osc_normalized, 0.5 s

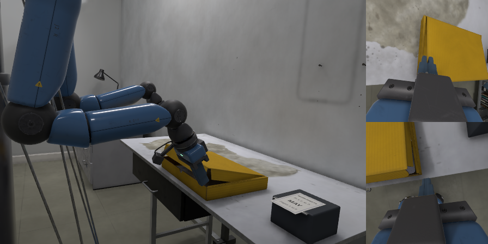R 415 -203 803, 48 2 -87, 0 -100 -3, 0. L 528 180 858, 53 -28 -80, -10 -96 27, 4. Base. Camera -4 -827 1087, 48 86 -15, 88 -48 4

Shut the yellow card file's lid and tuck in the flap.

[-0.031, 0.608, 0.013, -0.017, 0.009, -0.010, 1.00, 0.303, -0.601, -0.066, -0.142, 0.210, 0.010, 1.00, 0.000, 0.000, 0.000]
